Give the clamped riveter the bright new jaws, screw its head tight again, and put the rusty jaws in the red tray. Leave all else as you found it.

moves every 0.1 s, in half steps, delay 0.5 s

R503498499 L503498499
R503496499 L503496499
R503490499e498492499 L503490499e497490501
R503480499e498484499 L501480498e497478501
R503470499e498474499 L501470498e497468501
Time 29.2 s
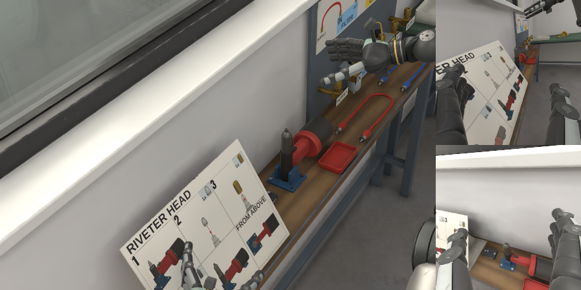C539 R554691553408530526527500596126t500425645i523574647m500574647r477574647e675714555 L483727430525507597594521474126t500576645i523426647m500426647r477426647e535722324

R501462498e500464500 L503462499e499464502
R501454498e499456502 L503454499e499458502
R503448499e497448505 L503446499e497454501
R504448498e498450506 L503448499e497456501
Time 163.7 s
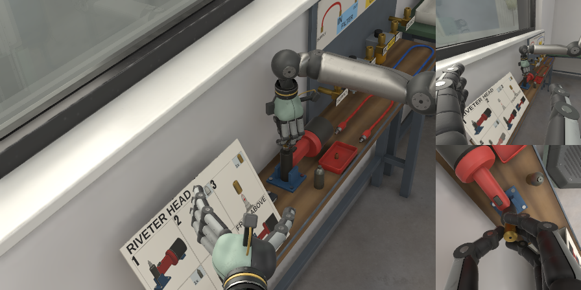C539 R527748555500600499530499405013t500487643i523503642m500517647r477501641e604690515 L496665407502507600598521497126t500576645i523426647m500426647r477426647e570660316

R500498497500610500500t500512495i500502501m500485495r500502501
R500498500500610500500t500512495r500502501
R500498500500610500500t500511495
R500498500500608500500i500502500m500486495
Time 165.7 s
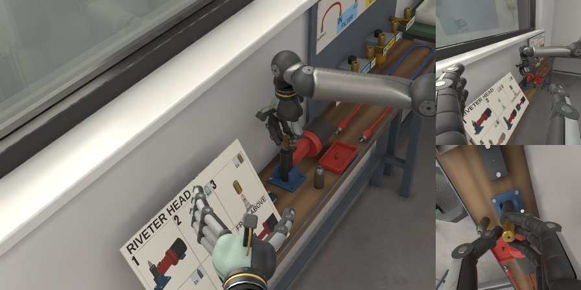C539 R527748554501600500430501571018t500482645i523508644m500518647r477506644e605691514 L496665407502507600598521497126t500576645i523426647m500426647r477426647e570660316

R503498500500392500500
R503498500500394500500
R503498500499392501500i500501500
R503500500499392501500
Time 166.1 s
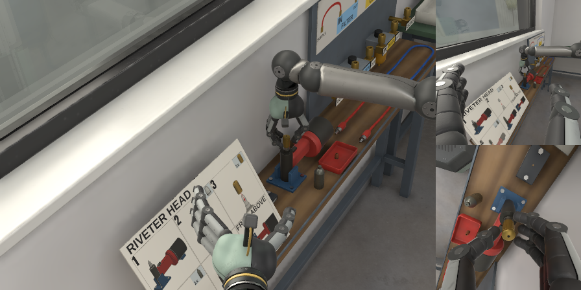C539 R527748554500600500400500495027t500477645i523518645m500522647r477517645e608692513 L496665407502507600598521497126t500576645i523426647m500426647r477426647e570660316

R503500500500392500500
R501498501500392500500
R501496501500394500500
R503498500500392500500e488492511
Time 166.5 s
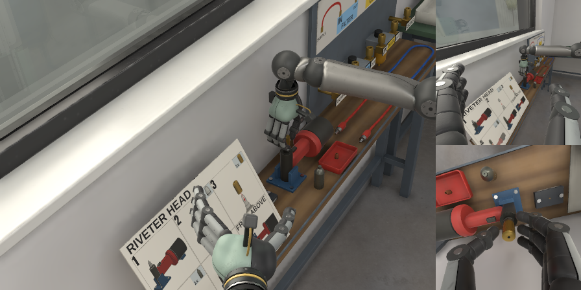C539 R527748554500600500436500423027t500477645i523521646m500522647r477521646e608692513 L496665407502507600598521497126t500576645i523426647m500426647r477426647e570660316

R504500502500392500500
R503498500500392500500
R501498501500392500500
R501498501500392500500t500503500i500497500m500496499r500497500
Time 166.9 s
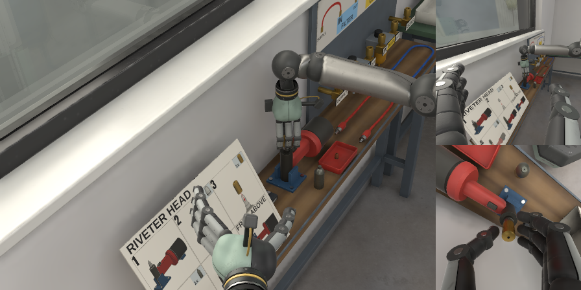C539 R527748554500600500514500401027t500477645i523521646m500521647r477521646e606691514 L496665407502507600598521497126t500576645i523426647m500426647r477426647e570660316

R503498500500392500500t500506500i500496500m500495499r500494500
R503498500499416501500t500509500i500496500m500495500r500496500
R504498502499462501500t500504500i500496500m500496500r500496500
Rt500504500i500496500m500496500r500496500
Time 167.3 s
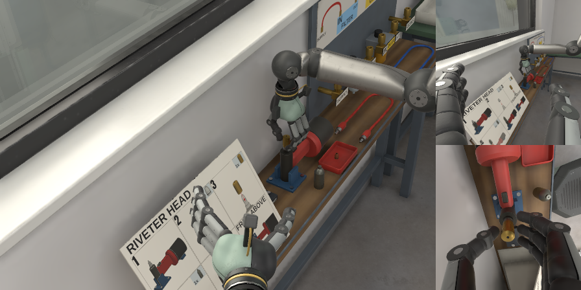C539 R527748554500600500583500444027t500477645i523521646m500521647r477521646e603689517 L496665407502507600598521497126t500576645i523426647m500426647r477426647e570660316

Rt500499500i500496500m500501500
Rt500504499i500499500m500498500r500499500
Rt500514494i500495498m500493497r500496498
R503498500500508500500t500523489i500491496m500487495r500491496
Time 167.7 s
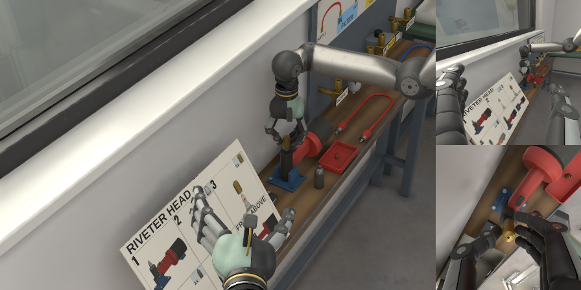C539 R527748554500600500600500509017t500482645i523518646m500517646r477517646e600684523 L496665407502507600598521497126t500576645i523426647m500426647r477426647e570660316

R503498500500546500500t500525487i500489495m500486494r500490495
R506498500500588500500t500523488i500492497m500484494r500492497e515520472
R508498500500606500500t500521490m500482494
R510498499500610500500m500481493
R509498498500610500500t500520490
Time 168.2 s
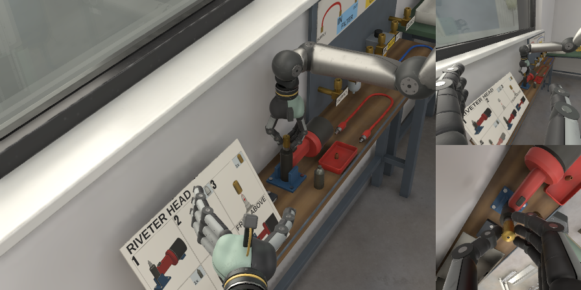C539 R527748554500600500600500509015t500483645i523514646m500517647r477513646e599684523 L496665407502507600598521497126t500576645i523426647m500426647r477426647e570660316

R509498498500610500500t500519490
R507498496500612500500t500518491i500501501m500483494r500501501
R506498497500610500500t500517492i500502501r500502501
R504498496500610500500t500516492m500484494
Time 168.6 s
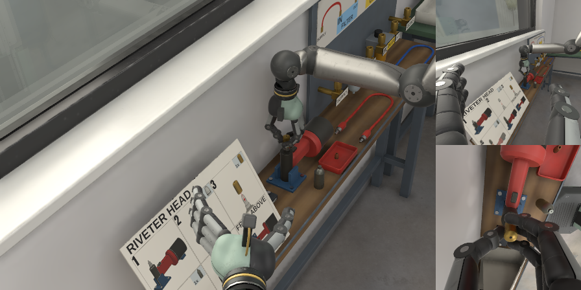C539 R527748555500600500590500457013t500487643i523503642m500518647r477503642e602687519 L495665407502507600598521497126t500576645i523426647m500426647r477426647e570660316

R504498496500610500500t500515493i500502501r500502501
R503498497500610500500
R502498496500610500500t500514494
R502498496500612500500
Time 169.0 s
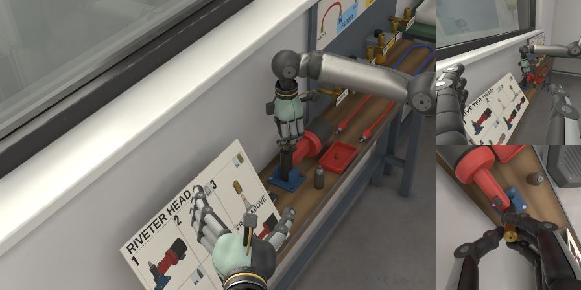C539 R527748555500600500528500404013t500487644i523503642m500518647r477503642e605690515 L496665407502507600598521496126t500576645i523426647m500426647r477426647e570660316

R503498494500612500500
R503498494500610500500i500501500m500485495
R505498493500610500500t500513494m500486495r500501500
R503498492500610500500
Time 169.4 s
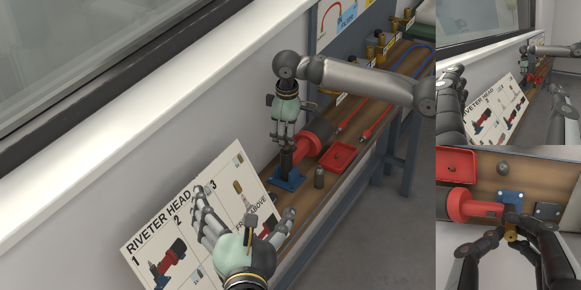C539 R528748555500600500458500409013t500487644i523505643m500518647r477505643e607692513 L496665407502507600598521496126t500576645i523426647m500426647r477426647e570660316

R499498490499604501500t500509496m500490497
R496498490500568500500t500503499m500497499
R495496491500530500500t500499500m500501500
R495498494500502500500t500499500m500501500
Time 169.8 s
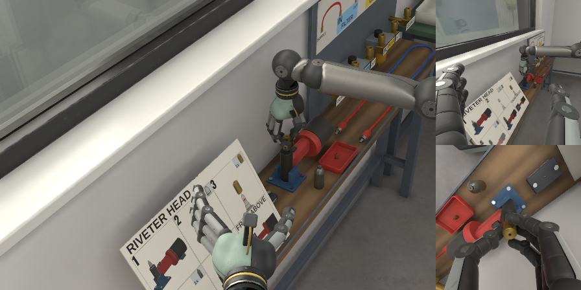C539 R528748555500600500402500480012t500487644i523505643m500517646r477505643e608692513 L496665408502507600598521496126t500576645i523426647m500426647r477426647e570660316

R497498497500490500500i500502501m500501500r500501500
R500498500500484500500t500501499i500502500r500502500
R501498504499482501500t500499499i500504500m500503499r500504500
R501498504499484501500t500494500i500510502m500507500r500510502
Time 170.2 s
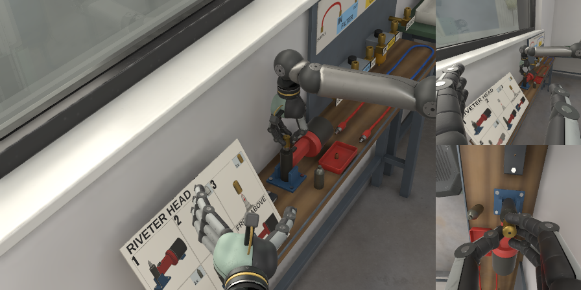C539 R529748555500600500412500547011t500487644i523505642m500516646r477506643e607692514 L496665407502507600598521496126t500576645i523426647m500426647r477426647e570660316

R503498503500484500500t500492500i500512503r500512503
R503498503t500492500i500511503m500504501r500511503
Rt500496500i500507502m500501500r500507502
Rt500499500i500505501m500499500r500504501
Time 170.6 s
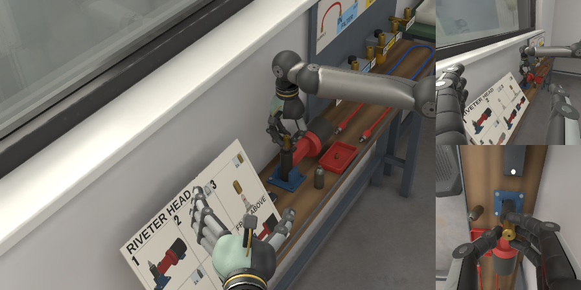C539 R528748554501600500410500544017t500484645i523506643m500518647r477507643e607692514 L495665407502507600598521497126t500576645i523426647m500426647r477426647e570660316

hold
Rt500501500i500498500m500498500r500499500
Rt500504500i500495500m500495500r500495500
Rt500504500m500495500
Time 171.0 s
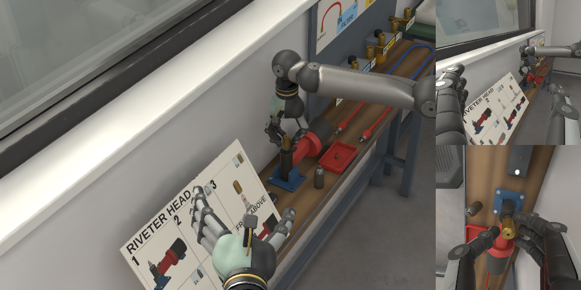C539 R528748555500600500406501534029t500477645i523518646m500524647r477518646e607692514 L496665407502507600598521497126t500576645i523426647m500426647r477426647e570660316

Rt500504500i500495500m500495500r500495500
Rt500504500i500495500m500495500r500495500
Rt500504500i500495500m500495500r500495500
Rt500504500i500495500m500495500r500495500
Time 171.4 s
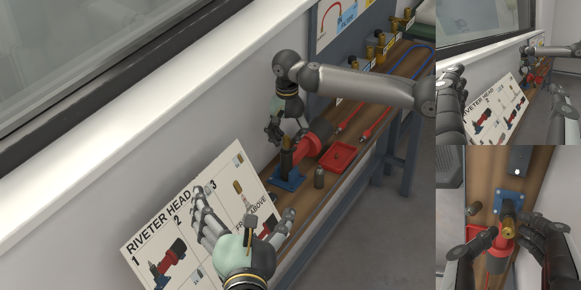C539 R528748555500600500406500534029t500476645i523521647m500523647r477521646e607692514 L496665407502507600598521497126t500576645i523426647m500426647r477426647e570660316

Rt500504500i500495500m500499500r500495500
Rt500504500i500495500r500495500
Rt500499500i500495500r500495500
Ri500495500r500495500
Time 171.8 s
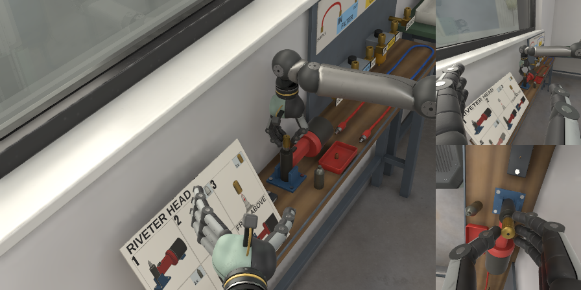C539 R528748555500600500406500534018t500480645i523515647m500517647r477515646e607692514 L496665407502507600598521497126t500576645i523426647m500426647r477426647e570660316

Rt500507498i500497499m500495498r500498499
Rt500521490i500491495m500487495r500492495
Rt500532482i500486492m500481492r500486492
R503498500501506501500t500533480i500486492m500479491r500486492
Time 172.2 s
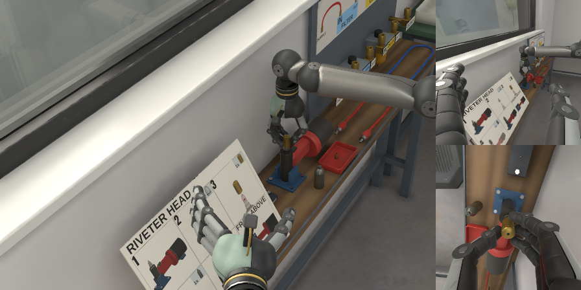C539 R528748555500600500406500534015t500483645i523509647m500516647r477509647e607692514 L496665407502507600598521497126t500576645i523426647m500426647r477426647e570660316

R500496500500536503500i500491495m500476489
R499496499499568501500t500528482i500496498m500474488r500496498
R496494498500584500500t500527483i500497500m500473488
R496494498500588500500i500499501r500500501
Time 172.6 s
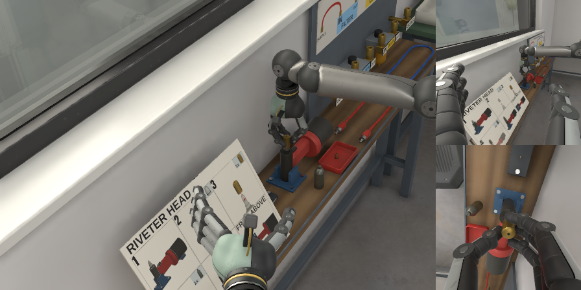C539 R528748555501600500406501534011t500486644i523502644m500515647r477502644e607692514 L496665407502507600598521497126t500576645i523426647m500426647r477426647e570660316

R494494500501588501500i500501501m500473487e477486505
R494494503500582503500
R494494505500554503500
Rt500525484i500504503m500471487r500499500
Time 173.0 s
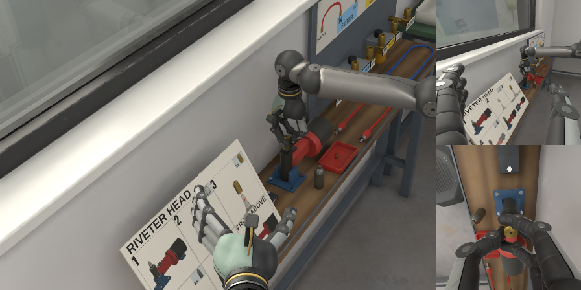C539 R529748555500600500423501564007t500491642i523494640m500516647r477491638e607692514 L496665407502507600598521496126t500576645i523426647m500426647r477426647e570660316

hold
hold
Rt500513493i500502501m500484494
Rt500501500i500500499m500499500r500501500
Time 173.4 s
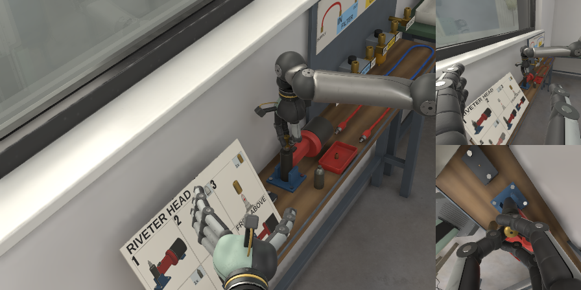C539 R530749553501600500472500596006t500493642i523491640m500516647r477491639e605690514 L496665407502507600598521497126t500576645i523426647m500426647r477426647e570660316

Rt500499500i500501500m500501500
R494494508i500502500r500502500
Rt500502498i500504501m500500499r500502500
Rt500503498i500504501m500501499r500502500
Rt500500498i500509502m500505499r500506501
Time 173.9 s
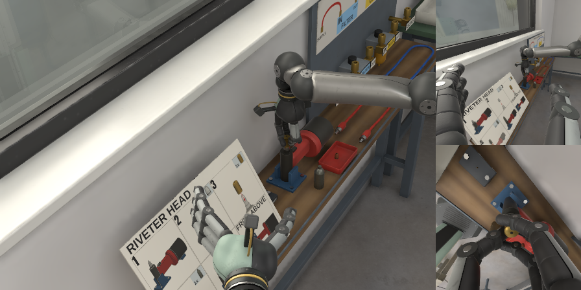C539 R530748553502600500475500597006t500492642i523491640m500516647r477490639e604690515 L496665407502507600598521497126t500576645i523426647m500426647r477426647e570660316

Rt500493499i500523505m500507499r500519505
Rt500488500i500533506m500508500r500523506
Rt500487501i500533505m500505500r500522506
Ri500515503m500501501r500514504
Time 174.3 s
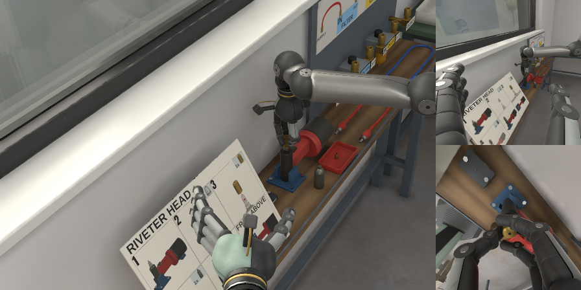C539 R529748554501600500476500597014t500486644i523492639m500518647r477492638e604690515 L496665407502507600598521497126t500576645i523426647m500426647r477426647e570660316

Rt500497501i500502501m500499500r500508502
R503498500500476500500t500496501i500501501m500504500r500509501
R503496500500432500500r500509501
R501496501500400500500i500503500m500503500r500507500
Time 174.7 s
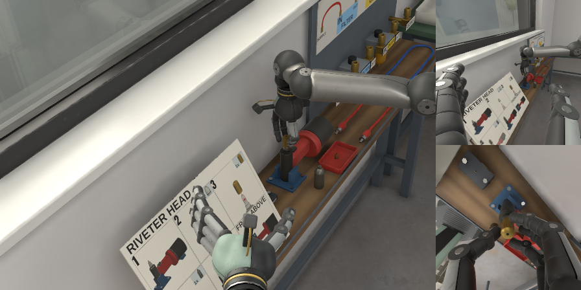C539 R528748554500600500477500597029t500479643i523516645m500525646r477510643e604690515 L496665407502507600598521497126t500576645i523426647m500426647r477426647e570660316

R501496501500392500500
R500496500500392500500
R500494500501392501500
R500496500501392501500
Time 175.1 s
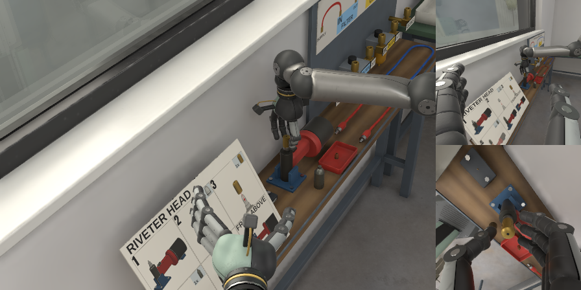C539 R528748554500600500470500595036t500472644i523525646m500526647r477522646e604690515 L496665407502507600598521497126t500576645i523426647m500426647r477426647e570660316

R503496500500392500500
R500496500500392500500
R500496500500392500500
R501492501500414500500
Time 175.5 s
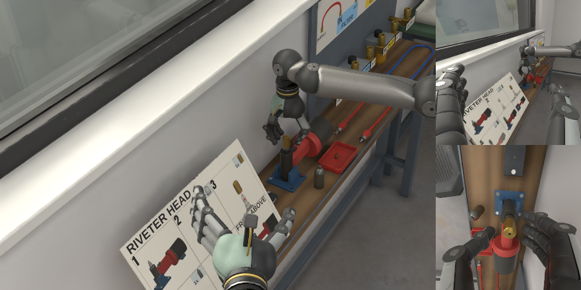C539 R528747554500600500407500536041t500470645i523528646m500529647r477528646e607692514 L496665407502507600598521497126t500576645i523426647m500426647r477426647e570660316

R504488502499454501500
R503480500499476501500
R503472500500478500500
R506470500500476500500
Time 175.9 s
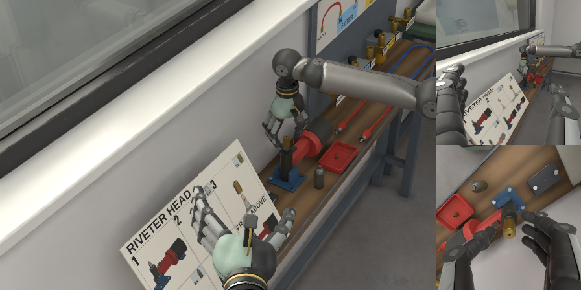C539 R528746554500600501411500455041t500470645i523528646m500529647r477529646e608692513 L496665407502507600598521497126t500576645i523426647m500426647r477426647e570660316

R511478498501480501500
R520488492504480504500
R535494487508476506500
R545498484511472509500
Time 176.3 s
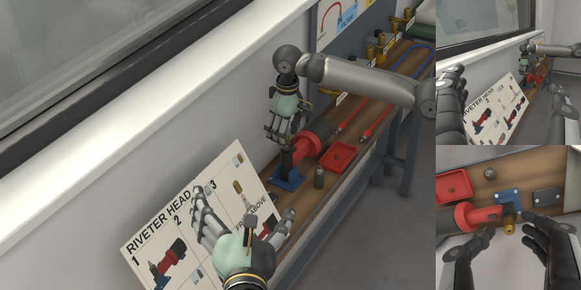C539 R528743554499600500433500426041t500470645i523528646m500529647r477529646e608692512 L496665407502507600598521497126t500576645i523426647m500426647r477426647e570660316

R550502481512470510500
R550508481514468512500
R546514482514468512500
R539522486508468506500
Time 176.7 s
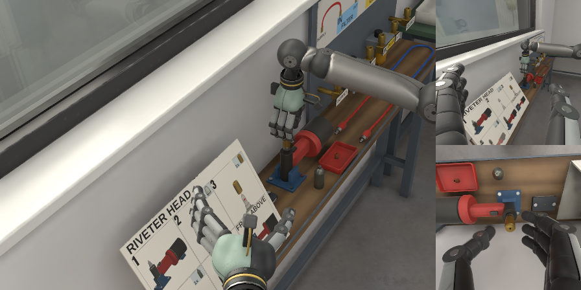C539 R530739553497600502446500416041t500470645i523528646m500529647r477529646e609693510 L496665407502507600598521497126t500576645i523426647m500426647r477426647e570660316

R532534490499468496500
R524546494494466487500
R519554494494466484500
R514558495492468485500
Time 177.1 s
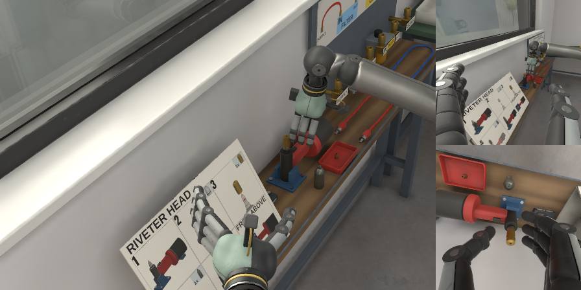C539 R540740549487599510468506406041t500470645i523528646m500529647r477529646e623699503 L496665407502507600598521496126t500576645i523426647m500426647r477426647e570660316

R513556496492470485500
R511546498495476488500
R510532499496484493500
R506516500499492496500
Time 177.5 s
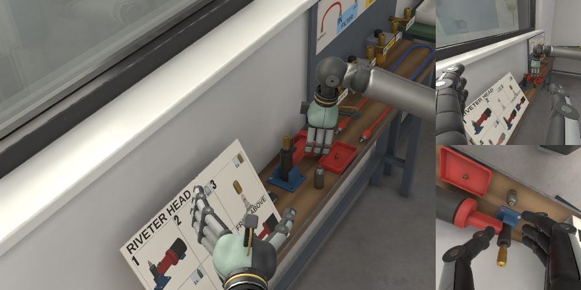C539 R547749546489599506493506400041t500470645i523528646m500529647r477529646e629701499 L496665407502507600598521497126t500576645i523426647m500426647r477426647e570660316

R503506500499496499500
hold
hold
hold
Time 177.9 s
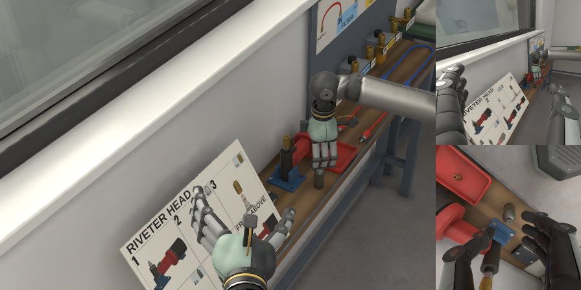C539 R549760545499600501514501401041t500470645i523528646m500529647r477529646e627700503 L496665407502507600598521497126t500576645i523426647m500426647r477426647e570660316

R501508501
R501522501
R501538501
R501548501t500502500i500499500m500498500r500499500e510500520
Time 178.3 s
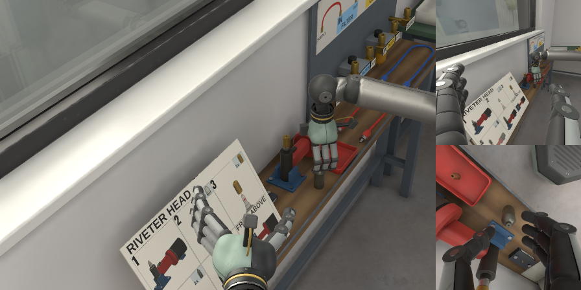C539 R549762545500600500517500401041t500470645i523528646m500529647r477529646e626700504 L496665407502507600598521497126t500576645i523426647m500426647r477426647e570660316

R501548501t500501500m500499500r500499500e508500517
R503540500t500505499i500498500m500497500r500498500
R503528500t500502500i500498500r500498500
R503518500t500503500
R501508501t500507498i500496499m500496499r500496499
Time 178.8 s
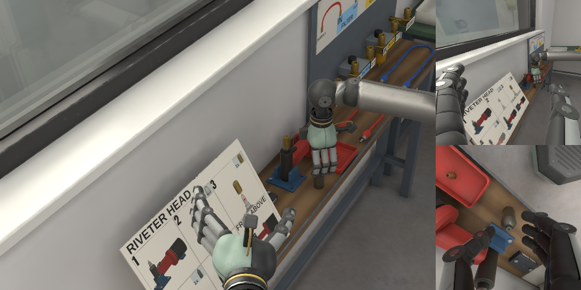C539 R549767545500600500516500401041t500470645i523528646m500529647r477529646e627700506 L496665407502507600598521497126t500576645i523426647m500426647r477426647e570660316

Rt500500501i500500501m500499500r500500501
Ri500500501r500500501
Rt500499501i500500501m500499500r500500501
Rt500504500i500495500m500496500r500495500
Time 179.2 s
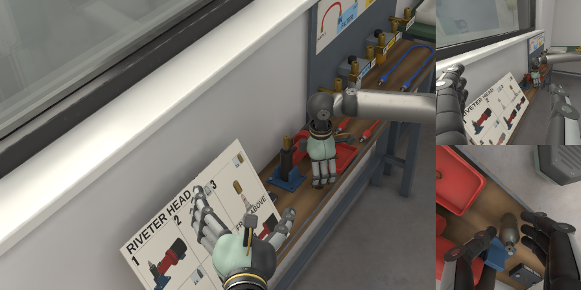C539 R549775545500600500516500401037t500472645i523527646m500527647r477527646e628700509 L496665407502507600598521497126t500576645i523426647m500426647r477426647e570660316

R503500500t500505500i500494500m500495500r500494500
Rt500505500i500494500r500494500
Rt500505500i500494500m500501500r500494500
Rt500501500i500494500r500494500
Ri500494500r500494500
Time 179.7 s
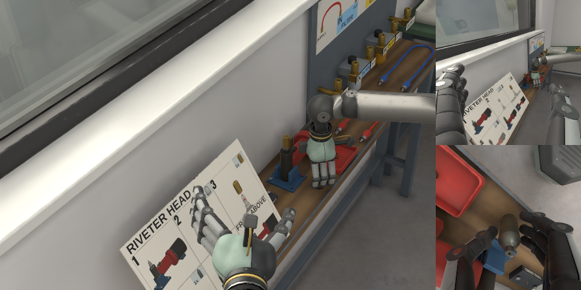C539 R549777545500600500516500401032t500474645i523525647m500524646r477526647e628700510 L496665407502507600598521497126t500576645i523426647m500426647r477426647e570660316

Ri500494500r500494500
Ri500494500r500494500
Ri500494500r500494500
Ri500494500r500494500
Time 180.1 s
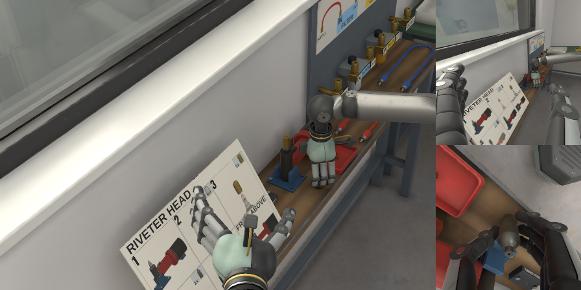C539 R549777545500600500516500401026t500479645i523518647m500523647r477518647e628700510 L496665407502507600598521497126t500576645i523426647m500426647r477426647e570660316

Ri500494500r500494500
Rt500504499i500498499m500498500r500498499
Rt500508497i500497498m500496499r500498498
Ri500498498
